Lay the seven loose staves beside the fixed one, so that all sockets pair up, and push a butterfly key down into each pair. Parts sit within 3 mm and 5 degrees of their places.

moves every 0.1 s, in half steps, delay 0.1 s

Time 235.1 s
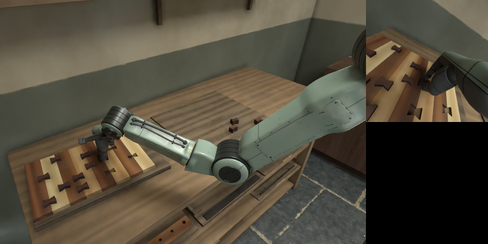C534 R425649414484599501451491587001t520541649i522569651m508552581r487549572e533615368

hold
Rt500504499i500496499m500500501
Rt500501500i500499500m500500501
Rt500499500i500501500m500500499
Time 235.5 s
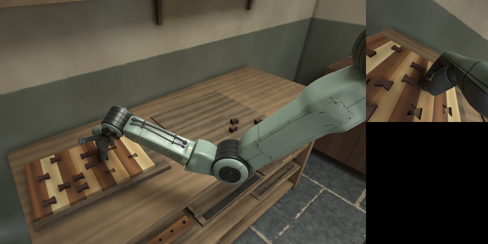C534 R425649414485599501451491587001t520541649i521570651m508552582r487549572e533615368

Rm500500499
Rt500499500
Rt500499500i500501500
Rt500497500i499503500
Rt500494500i499508499m500500502r500500502
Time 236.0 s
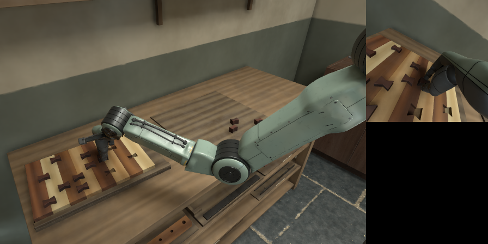C534 R425649414485599501451491587003t519539649i522571651m508553581r487549572e533615368

Rt500496500i499506499m500499504r500499505
Rt500499499i500503499m500498505r500499505
Rt500502500m500499504r500499505
Rm500500503r500500503
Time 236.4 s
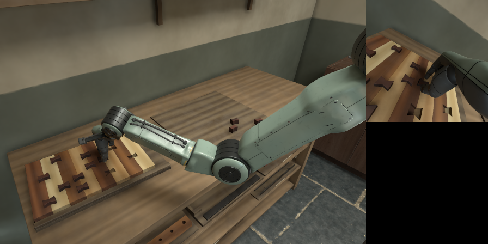C534 R425649414485599501451491587010t519535649i521577650m508551585r487548577e533615368

Rt500501500m500501502
Rm500501502
Rm500501502
hold
R500496500
